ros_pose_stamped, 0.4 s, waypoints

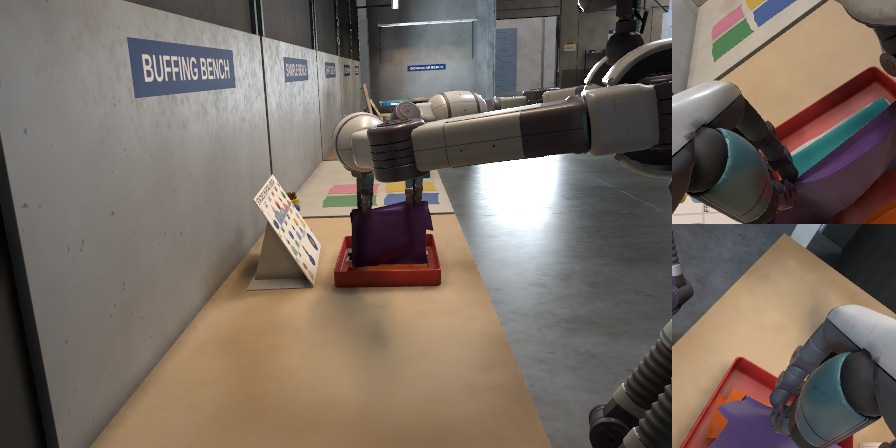R 606 -341 221, -1 -1 -100, -22 98 -1, 0, tips 22 51 151, 30 69 154, 6 67 153. L 749 -310 197, 1 0 -100, -21 98 0, 0, tips 21 -52 152, 30 -70 154, 6 -67 152. Base. Camera 272 1367 586, 31 -92 -24, -95 -31 -5
right_pose: {position: {x: 0.6061, y: -0.3409, z: 0.2214}, orientation: {x: 0.111, y: -0.994, z: 0.004, w: 0.004}}
right_gripper: {position: 0.0000}
right_thumb: {thumb_x: 0.0216, thumb_y: 0.0512, thumb_z: 0.1515}
right_index: {index_x: 0.0295, index_y: 0.0687, index_z: 0.1540}
right_middle: {middle_x: 0.0056, middle_y: 0.0669, middle_z: 0.1526}
left_pose: {position: {x: 0.7490, y: -0.3102, z: 0.1973}, orientation: {x: -0.107, y: 0.994, z: 0.001, w: 0.005}}
left_gripper: {position: 0.0000}
left_thumb: {thumb_x: 0.0213, thumb_y: -0.0518, thumb_z: 0.1516}
left_index: {index_x: 0.0297, index_y: -0.0701, index_z: 0.1541}
left_middle: {middle_x: 0.0058, middle_y: -0.0672, middle_z: 0.1524}
base: {forward: 0.0000, left: 0.0000, turn_left: 0.000}

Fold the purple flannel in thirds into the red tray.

right_pose: {position: {x: 0.5996, y: -0.3274, z: 0.2187}, orientation: {x: 0.111, y: -0.994, z: 0.003, w: 0.004}}
right_thumb: {thumb_x: 0.0235, thumb_y: 0.0637, thumb_z: 0.1467}
right_index: {index_x: 0.0291, index_y: 0.0594, index_z: 0.1506}
right_middle: {middle_x: 0.0058, middle_y: 0.0653, middle_z: 0.1519}
left_pose: {position: {x: 0.7427, y: -0.2956, z: 0.1940}, orientation: {x: -0.108, y: 0.994, z: 0.001, w: 0.003}}
left_thumb: {thumb_x: 0.0233, thumb_y: -0.0643, thumb_z: 0.1470}
left_index: {index_x: 0.0290, index_y: -0.0611, index_z: 0.1505}
left_middle: {middle_x: 0.0060, middle_y: -0.0664, middle_z: 0.1516}
base: {forward: 0.0000, left: 0.0001, turn_left: 0.000}
